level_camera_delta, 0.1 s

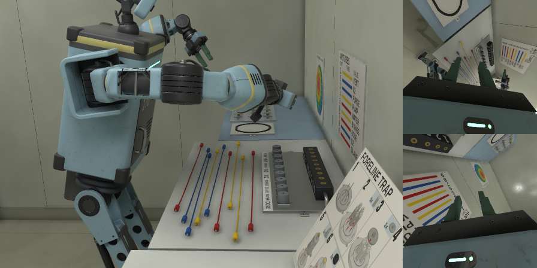R 253 298 1469, 44 31 84, -80 -30 52, 40. L 14 231 2063, 48 76 -44, 51 -65 -57, 40. Base. Camera 570, -1 26 96, 100 5 0

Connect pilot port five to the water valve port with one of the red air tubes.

R516510490514524512500 L507514485485515473500 B500500500
